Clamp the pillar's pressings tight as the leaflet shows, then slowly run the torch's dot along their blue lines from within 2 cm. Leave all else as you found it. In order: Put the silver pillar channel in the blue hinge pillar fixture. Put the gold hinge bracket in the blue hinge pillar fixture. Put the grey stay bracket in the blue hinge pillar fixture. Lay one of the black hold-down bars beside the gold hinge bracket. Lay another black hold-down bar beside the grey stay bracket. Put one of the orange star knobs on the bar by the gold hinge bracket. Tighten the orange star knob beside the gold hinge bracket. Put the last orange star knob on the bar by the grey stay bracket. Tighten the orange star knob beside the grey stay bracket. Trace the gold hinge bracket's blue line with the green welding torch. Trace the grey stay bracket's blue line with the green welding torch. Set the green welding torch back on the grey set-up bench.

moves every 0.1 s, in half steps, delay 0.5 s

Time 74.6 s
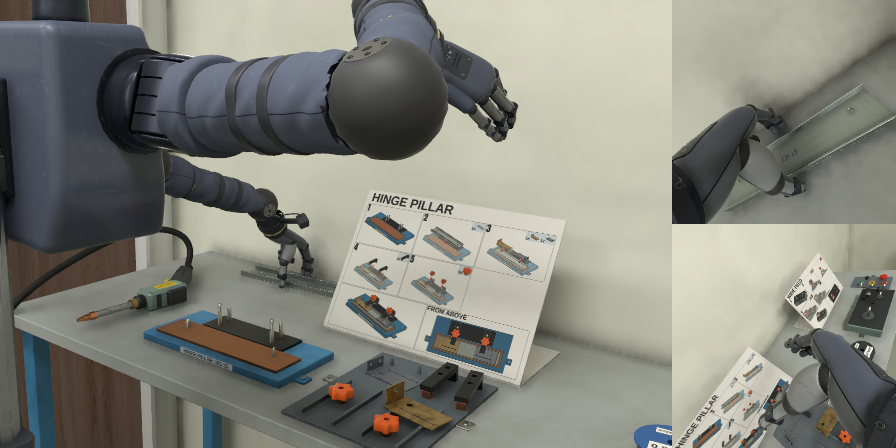C513 R543514502513557581593521471096t515488623i521606624m504606625r487607622l472604602e509507394 L478630665501600501444501417076t515499624i524407625m506408625r490460566l478461559e410552593

Li500506500
Lt500495500i500506500m500505500
Li500506500m500505500
Lt500495500i500506500m500505500
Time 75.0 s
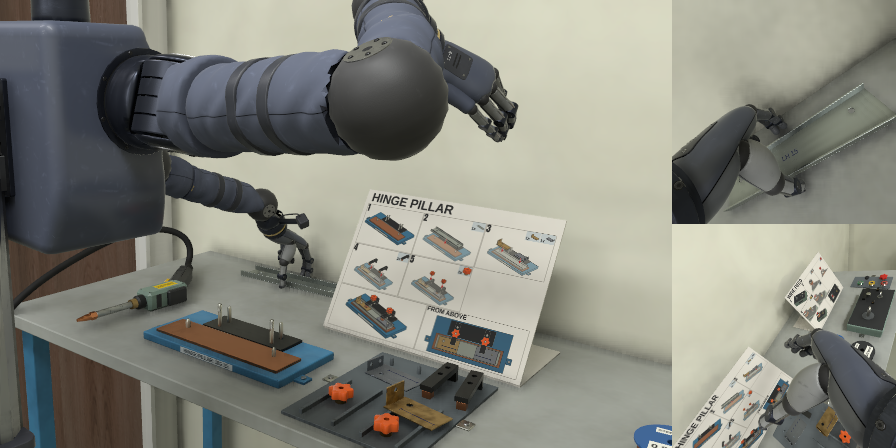C513 R544514502513557581593521471096t515488623i521606624m504606625r487607622l472604602e509507394 L477630665501600500444501417077t515499624i524407625m507408625r490460566l478461559e409552593

Lt500495500i500505500m500505500
Li500505500m500505500
Lt500495500i500505500m500505500
Lt500499500i500499500m500505500
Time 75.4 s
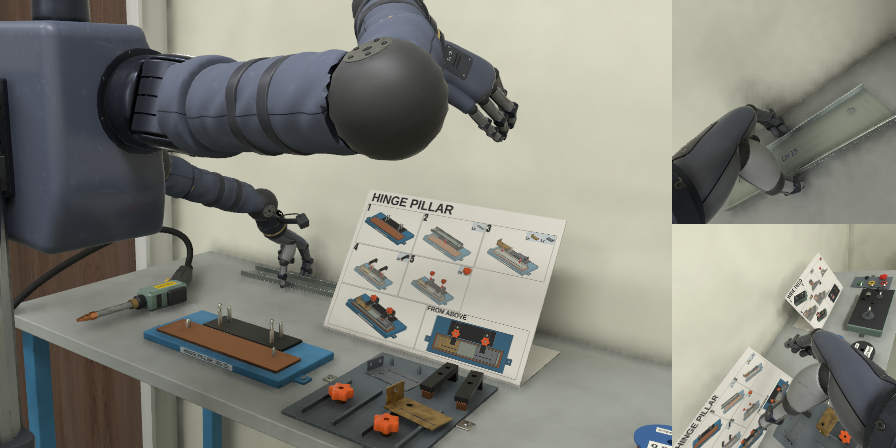C513 R544514502513557581593521471096t515488623i521606624m504606625r487607622l472604602e509507394 L477630664500600500444500417065t515494624i523415625m507412625r490460566l478461559e409552593

Li500499500m500504500
Lt500498500i500501500m500500501
Lt500490500i500505500m500503500r500500499l501499499
Lt501482499i499509500m500506499r500500497l501499498
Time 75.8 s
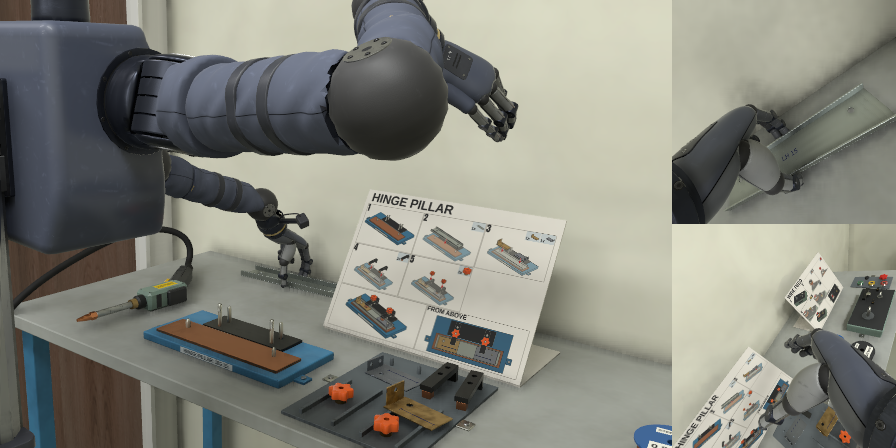C513 R544514502513557581593521471096t515488623i521606624m504606625r487607622l472604602e509507394 L477630664500600500444500417057t515492624i524421625m506418625r490460566l478461559e409552593

Lt501478498i499510499m500509498l501499497
Lr500500497
Lt501478497i499512498m499510498r500500497l500500498
Lr500500497l500500498
Li499511498r500500497l500500498
hold
